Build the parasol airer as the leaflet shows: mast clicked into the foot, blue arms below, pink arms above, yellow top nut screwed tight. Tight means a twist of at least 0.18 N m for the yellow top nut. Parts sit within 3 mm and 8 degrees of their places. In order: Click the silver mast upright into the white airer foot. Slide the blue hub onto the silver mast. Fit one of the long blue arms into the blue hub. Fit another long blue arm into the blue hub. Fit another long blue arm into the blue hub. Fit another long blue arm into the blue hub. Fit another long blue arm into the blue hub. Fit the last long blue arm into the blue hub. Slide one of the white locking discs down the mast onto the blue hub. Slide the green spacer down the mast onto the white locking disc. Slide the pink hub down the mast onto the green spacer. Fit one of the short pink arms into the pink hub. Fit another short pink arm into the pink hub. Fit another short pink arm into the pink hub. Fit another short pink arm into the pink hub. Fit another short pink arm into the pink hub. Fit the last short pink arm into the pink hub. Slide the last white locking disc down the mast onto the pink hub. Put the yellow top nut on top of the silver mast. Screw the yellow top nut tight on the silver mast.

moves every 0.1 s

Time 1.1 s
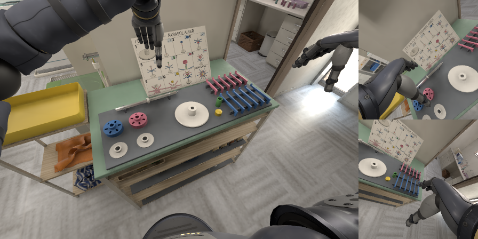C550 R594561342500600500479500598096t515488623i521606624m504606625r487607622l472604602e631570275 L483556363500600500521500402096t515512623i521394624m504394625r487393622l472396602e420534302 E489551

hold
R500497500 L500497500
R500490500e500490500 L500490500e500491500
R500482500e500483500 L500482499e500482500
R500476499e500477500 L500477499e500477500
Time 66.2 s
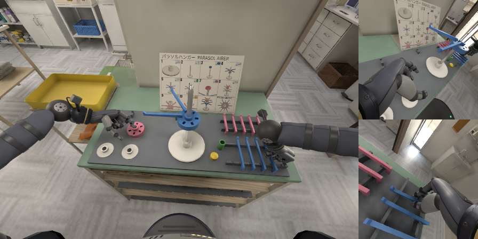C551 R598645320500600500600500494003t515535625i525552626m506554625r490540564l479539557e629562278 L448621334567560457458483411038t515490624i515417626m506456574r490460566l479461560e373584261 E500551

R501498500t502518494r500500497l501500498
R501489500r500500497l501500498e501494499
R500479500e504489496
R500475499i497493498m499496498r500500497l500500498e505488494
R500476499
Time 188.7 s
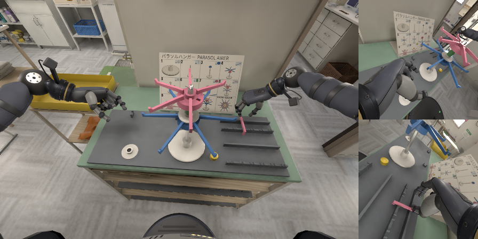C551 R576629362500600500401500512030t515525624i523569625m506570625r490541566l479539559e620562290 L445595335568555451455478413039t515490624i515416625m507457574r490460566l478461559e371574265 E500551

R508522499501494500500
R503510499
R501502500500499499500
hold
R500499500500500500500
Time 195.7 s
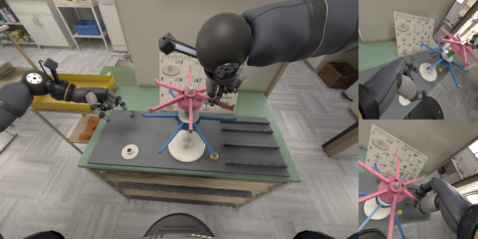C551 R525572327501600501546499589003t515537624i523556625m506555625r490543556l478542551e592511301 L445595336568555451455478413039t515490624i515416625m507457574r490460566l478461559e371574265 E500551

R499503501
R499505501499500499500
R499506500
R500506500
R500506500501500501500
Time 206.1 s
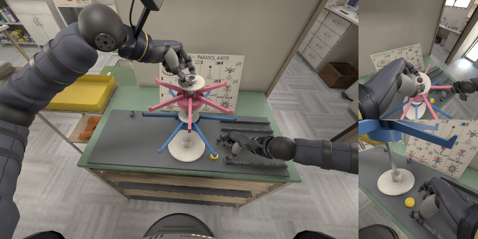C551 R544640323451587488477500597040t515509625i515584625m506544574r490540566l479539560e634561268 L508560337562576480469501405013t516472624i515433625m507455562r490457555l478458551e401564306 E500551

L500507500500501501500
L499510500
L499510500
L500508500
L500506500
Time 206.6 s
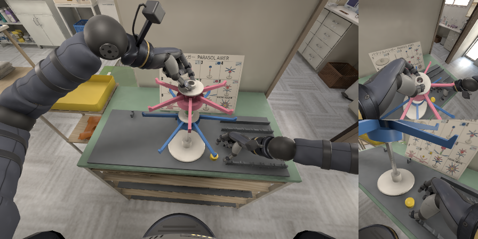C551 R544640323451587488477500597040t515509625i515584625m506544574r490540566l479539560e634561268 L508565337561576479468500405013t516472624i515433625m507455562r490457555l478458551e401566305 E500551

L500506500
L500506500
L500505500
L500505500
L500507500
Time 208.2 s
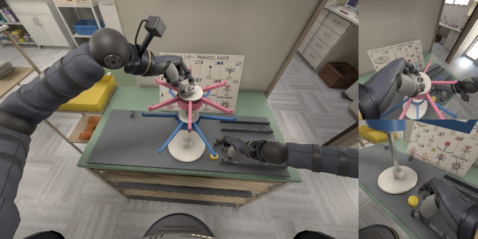C551 R541646322451587488477500597033t515513625i515579625m506544574r490540566l479539560e632567270 L508569337561576479468500405012t516471624i516434625m507455562r490457555l478458551e400569304 E500551

R493511499t500503500i500495500 L500501500
R496506499t500504500i500495500
Rt500505500i500495500
Rt500505500i500495500
Rt500505500i500495500
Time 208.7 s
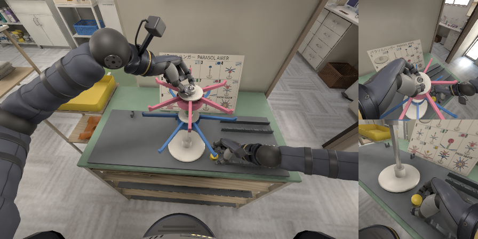C551 R539649322451587488477500597024t515519625i515571625m506544574r490540566l479539560e631570271 L508569337561576479468500405012t517471624i516434625m507455562r490457555l478458551e400569304 E500551

Rt500505500i500495500
Rt500506500i500495500
Rt500506500i500494500
Rt500503499i500498499
Rt500509498i501491498m500500499r500500499l500500499
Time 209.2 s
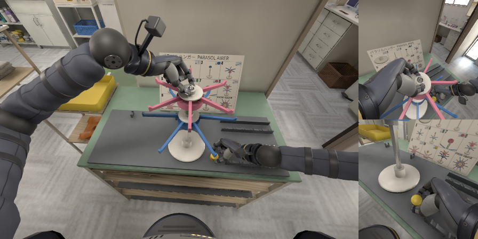C551 R539649322451587488477500597017t515523625i515567626m506544574r490540566l479539560e631570271 L508569337561576479468500405012t517471624i516434625m507455562r490457555l478458551e400569304 E500551

Rt501516496i502485495m500500497r500500497l500500497
Rt502520495i503481494l501500497
Rm500500497r500500497
R500497500i503481494m500500497r500500497l501501497
R501492500m500500497
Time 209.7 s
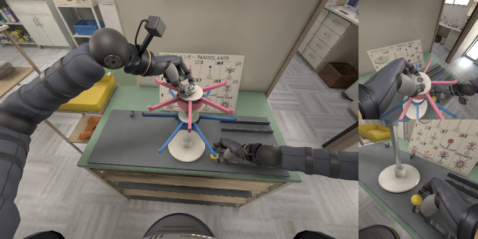C551 R539649322451587488477500597015t515525625i516566625m506544570r490540562l479540556e631569271 L508569337561576479468500405012t517471624i516434625m507455562r490457555l478458551e400569304 E500551

R504485500m500500497r500500497
R508478498m500500497r500500497l500500498
R510478497
R509483497t502520494m500500497r500501497l500500498
R505490498
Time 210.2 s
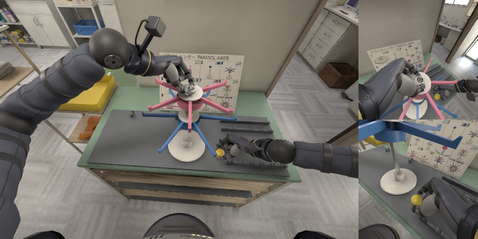C551 R543639321451587489477500597015t515525624i515566625m506544565r490541558l479540553e634562266 L508569337561576479468500405012t517471624i516434625m507455562r490457555l478458551e400569304 E500551

R502496500
Rm500501498r499501499l500501499
hold
hold
R506494500t502519495r500502499l500501499 L500500500t500491498i500509498
R512485499 L500499500t501500500i500501500
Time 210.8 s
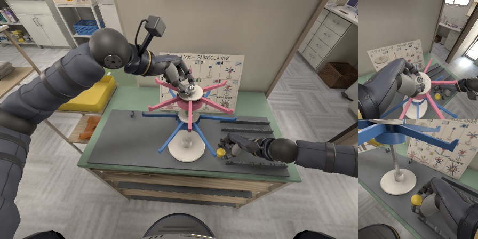C551 R544637321451587488477500597015t515525624i515566625m506545563r490542556l478541551e635560265 L508569337561576479468500405012t517471624i516434625m507455562r490457555l478458551e400569304 E500551

R521472498 L500498500t500502500i500498500
R528461498500501500500 L499497500t500502500i501497500
R528452499 L494491501t500503500i501496500
R525447500 L487484504t499508500i500492500m500501503r500501502l500501501
R517443503500500500500 L473484505500501500500t499509500m500501506r500504503l501503503
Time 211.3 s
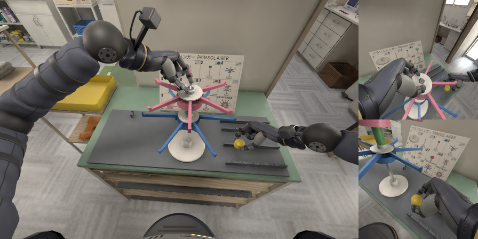C551 R557616320451587489478500598015t515525624i515566625m506545563r490543556l478542551e639553246 L505565338561576480468500405019t517476624i516428625m507455563r490457556l478458551e398567303 E500551

R509440507 L460488504501503500500i499495500r500501505l500501504
R497439511 L450500502502505501500t499504500m499500506r500501504l500501503
R487440514 L444514499503507502500m499500505r500500507l501501506e462505462
R477444517 L445527500503508502500m500501505r500501505e464508458
R468448519500501501500e493474540 L450535503504508501500r500500504
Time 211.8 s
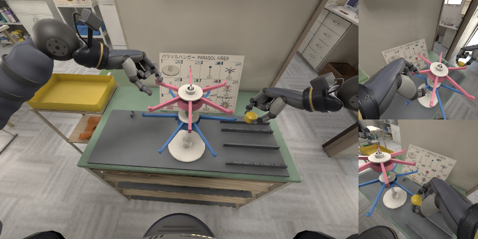C551 R555584326452587489478500598015t515525624i515566625m506545563r490543556l478542551e639549249 L479569338558578477459503409029t515483624i515423625m506456572r490460564l479461558e381569286 E500551

R460455519 L459543506504508501500r500500502
R455461517 L466549509504508501500m500500501
R449469515 L476555510504508501500
R444474513500501500500e470465549 L486559509504508501500
R443481510e466466545 L497561506504508502500
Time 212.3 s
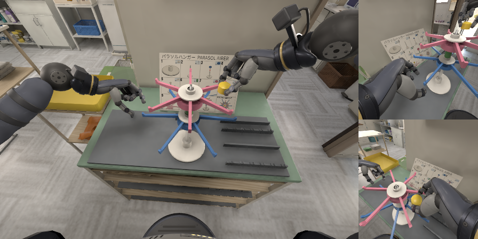C551 R529564335451587490479500598015t515525624i515566625m506545563r490543556l478542551e628531275 L463596342553581474446509416028t515484624i515423625m506457574r490460566l479461559e376578273 E500551

R445487507e464471540 L507561502504508501500
R457493503e470479529 L517559497504508501500
R472496502 L524556493504507501500
R487498500 L532552490504507501500
L538547488504507501500
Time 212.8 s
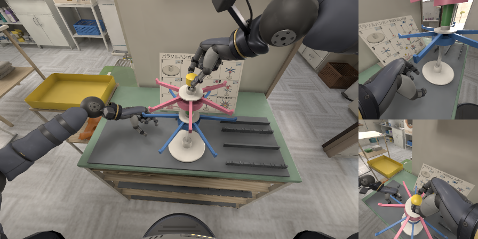C551 R509561337451587490480500598015t515525624i515566625m506545563r490543556l478542551e614521289 L472628340548583473434514426028t515484624i515423625m506457574r490460566l479461559e384592274 E500551

L543539486504507500500
L544531485504506500500e522519509
L535522487503505500500
L523513491502503500500
L512506495
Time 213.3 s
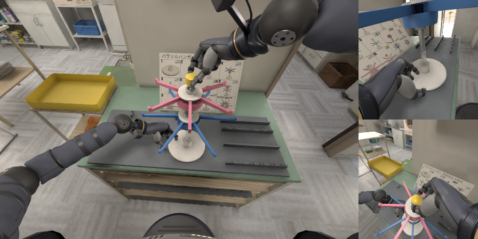C551 R509560337451587490480500598015t515525624i515566625m506545563r490543556l478542551e614521289 L491643334545585472426517434028t515484624i515423625m506457574r490460566l479461559e394602278 E500551

hold
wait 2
Li500499500
Lt500505501i501493501m499500508
Lt500515501i504485501m498492528
Lt500523500i506477500m499465546
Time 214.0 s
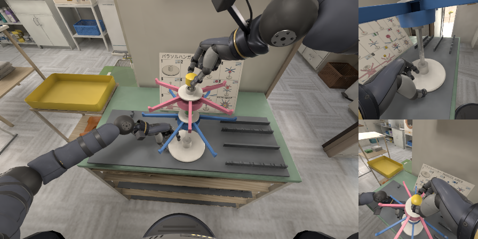C551 R509560337451587490480500598015t515525624i515566625m506545563r490543556l478542551e614521289 L493644333545585473427517434037t515489625i517416626m506457585r490460566l479461559e395602278 E500551

Lt500523498i506478498m500443541
Lm500452523
Lt500507498i503486496m502470504
Li504486496m501486500
Li504492497
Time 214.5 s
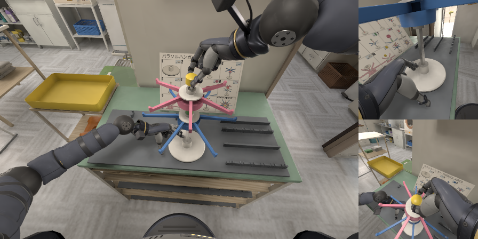C551 R509560337451587490480500598015t515525624i515566625m506545563r490543556l478542551e614521289 L492644334545585473427517434096t515512623i522396625m506398625r490460566l479461559e395602278 E500551

R500500500 L501502499t500494501i502505500m500509500
R499501500500500501500 L500507499t500485502i501512502m500511500
R499503500 L499511499t500484501i500513502m500511500
R501504500 L500510498t500488500i501516501m500511500
R501504500 L502506498t500490500i501514501m500511500
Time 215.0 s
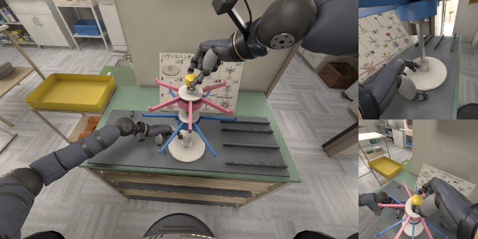C551 R509562337450586490480500598015t515525624i515566625m506545563r490543556l478542551e615522289 L492647334545585473427518434075t515496625i522403625m506408626r490460566l479461559e396604277 E500551

R501504499 Lt500487500i501514501m500511500
R500504498 Lt500486500i501514501m500512500
R500504499 Lt500488500m500512500
R500506499 L500500498t500491500i501510500m500513500
R500505500 Lt500492500i500511500m500513500
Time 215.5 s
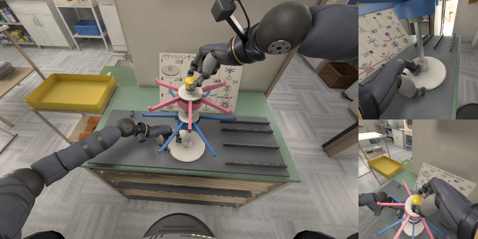C551 R509564337450586490480500598015t516525624i515566625m506545563r490543556l478542551e614523290 L493647334545585473427518434041t515479625i523420626m506425626r490460566l479461559e396604277 E500551

R500503500 Lt500491499i500512499m500514499
R500501500 Lt500490500i500513500m500514499
Lt500501500i500513500m500509499
Lt500501499i500510500m500509498
hold
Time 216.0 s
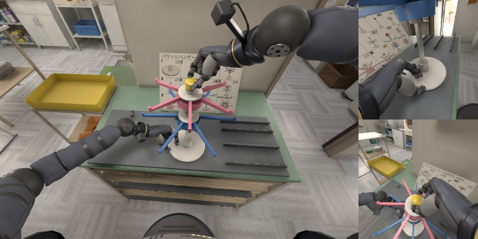C551 R509565337450586490480499598015t516525624i515566625m506545563r490543556l478542551e615523290 L493647334545585473427518434025t515477625i524439626m507434627r490460566l479461559e396604277 E500551

Rt500511498i501488497 Lt500489498i500501499m499507497r500500499
Rt500502500i500498500 Lt501482496i499503498m499509496r500500497l500499498
R500499500t500499500i500501500 Lt501481496i499503498l500500497
Rt500498500i500502500 Lt501489498i500500499m499504499r500500497
R500499501t501497500i501503500 Lt500492499i500498501r500500497l500500498
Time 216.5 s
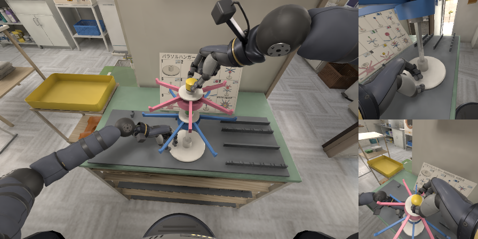C551 R509564337450586490480499598018t515523625i515568626m506545563r490543556l478542551e615523290 L492647333545585473426517434014t515472624i523443623m506442624r490460563l479461557e396604277 E500551

R500498501t501494500i501506500m500500502r500499501l500499501 Lr500499498
R500496501t500487500i500515500m500499506r500499502l500500503 Ll500499499
R500491501r500498506l500499504 L501502501500500500500
R501485501m500500506r500499504l501498506
R501481500m500500506r500499507
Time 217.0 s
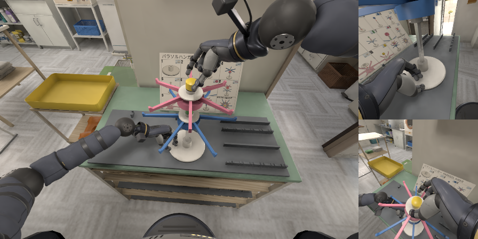C551 R509561337450586490480499598037t515511625i515582626m506544568r490541560l478541554e615522290 L492647333544585472426517435015t515472625i523441625m506442624r490459561l478460555e396604278 E500551

R500483500r500499505l500499502
R500491501r500499503l500500502
Rr500500502
Rr500500501
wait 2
Rl501499501
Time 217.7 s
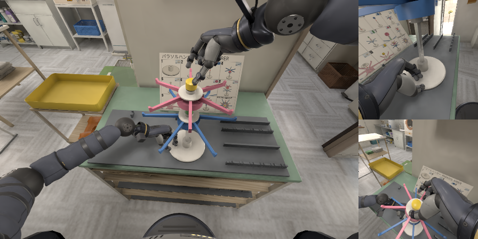C551 R509556337450586490480500598039t515509625i515584626m506544574r490540566l478540559e614520289 L492647333544585472426517435015t515472625i523441625m506442624r490459561l478460555e396604278 E500551

R501501502m500500501
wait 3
Ri500501500
Rt500496501i501506501m499500508
Rt500489501i504513501m498505527
Rt500483499i506515500m499531546
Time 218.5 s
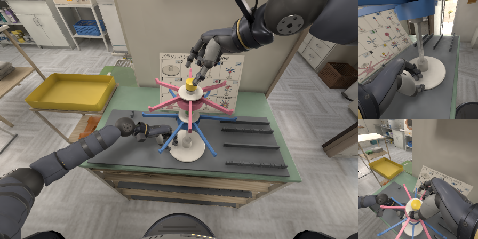C551 R509556337450586490480500598043t515507625i515588626m506543579r490540566l479539560e614520289 L492647333544585472426517435015t515472625i523441625m506442624r490459561l478460555e396604278 E500551

Rt500483497i506514498m498554540
Ri505509498m501554523
Rm503532504
Rm502516500
Rt500499500
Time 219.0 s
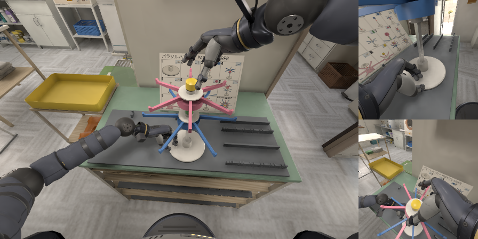C551 R509556337450586490480500598096t515488623i523605625m506602625r490540566l479539560e614520289 L492647333544585472426517435015t515472625i523441625m506442624r490459561l478460555e396604278 E500551

Rt500504501i500498500m501497500
R500499502501489497500t500517502i500490501m500488500e499500502
R500498502502474493500t500517502i500488501m500488500
R499498503503465491500t500514500m500488500
R497499503505462491500t500511500i501492499m500488500 L501504501
